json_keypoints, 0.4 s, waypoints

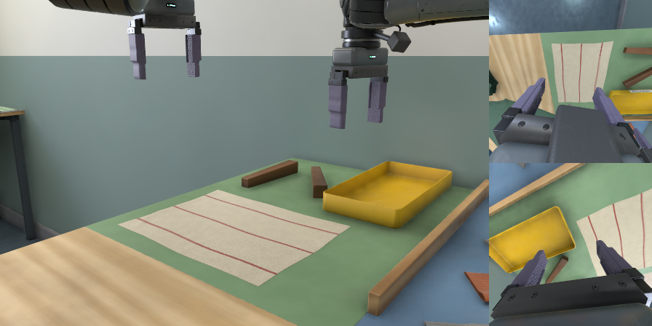R 254 -299 196, 0 0 -100, 0 100 0, 94. L 463 -34 282, 0 0 -100, 0 -100 0, 94. Base. Camera -242 327 315, 77 -58 -25, -60 -80 -1
{"right": {"points": [254.2, -299.0, 316.1, 254.3, -356.0, 196.1, 254.3, -242.0, 196.1]}, "left": {"points": [462.8, -33.8, 401.7, 462.8, -90.7, 281.6, 462.8, 23.3, 281.7]}, "base": [0.0, 0.0, 0.000]}

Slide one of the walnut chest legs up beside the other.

{"right": {"points": [253.6, -298.6, 315.8, 253.5, -355.6, 195.8, 253.5, -241.6, 195.8]}, "left": {"points": [462.1, -33.3, 401.4, 462.1, -90.3, 281.4, 462.1, 23.7, 281.4]}, "base": [73.7, -58.2, -0.071]}
